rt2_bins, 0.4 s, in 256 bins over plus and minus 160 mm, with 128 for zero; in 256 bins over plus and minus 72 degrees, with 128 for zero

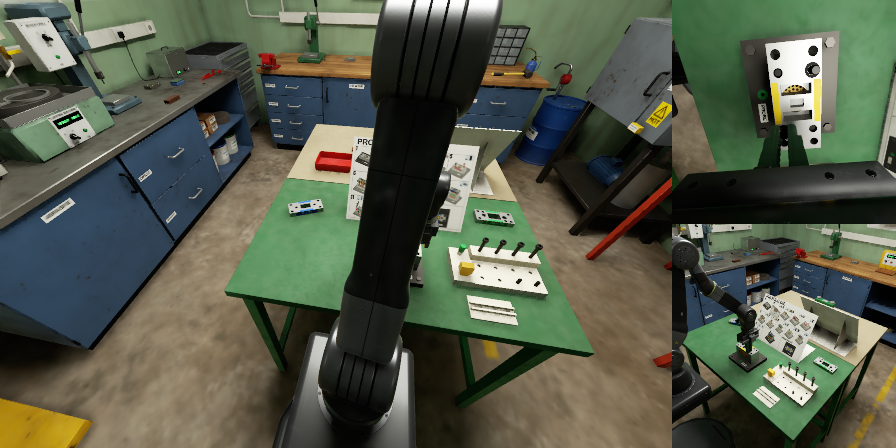R 420 -116 965, 0 0 -100, 100 1 0, 8. Base. Camera -89 14 1538, 70 13 -70, 18 -98 0

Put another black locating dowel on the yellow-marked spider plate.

0 127 128 128 128 128 128 203 128 128 128
